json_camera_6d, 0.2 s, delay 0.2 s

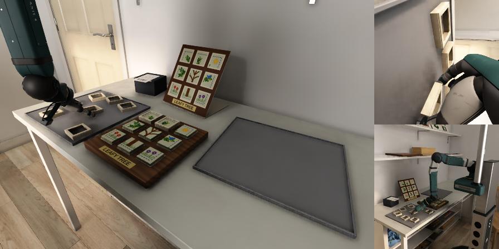R -381 -50 742, 45 37 81, -75 -33 56, 37, tips 15 11 124, 15 83 125, 7 43 67. Camera 351, 2 -87 -50
{"arm": {"position": [-0.381, -0.050, 0.742], "rotation": [-0.480, 0.867, -0.131, -0.755, -0.333, 0.565], "gripper": 0.037, "thumb": [0.015, 0.011, 0.124], "index": [0.015, 0.083, 0.125], "middle": [0.007, 0.043, 0.067]}}

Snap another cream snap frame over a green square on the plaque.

{"arm": {"position": [-0.381, -0.053, 0.741], "rotation": [-0.480, 0.867, -0.133, -0.756, -0.333, 0.563], "gripper": 0.048, "thumb": [0.016, 0.004, 0.124], "index": [0.015, 0.090, 0.125], "middle": [0.007, 0.043, 0.071]}}
